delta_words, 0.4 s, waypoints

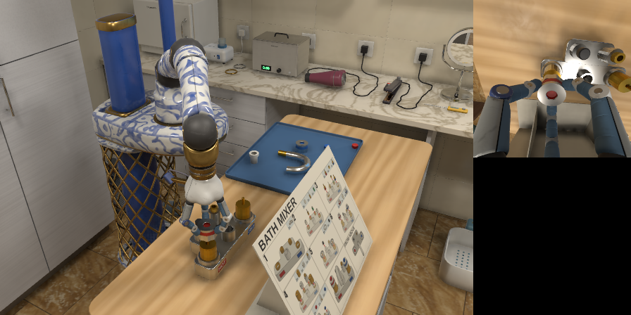R -82 666 793, 0 100 1, 79 0 61, 38, tips 0 -27 145, 23 13 145, -24 13 145. Base. Camera 810, -1 52 86, 100 2 0

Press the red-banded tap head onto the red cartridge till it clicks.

R down 8 close 15t500520491i474485485m527485485 B500500500
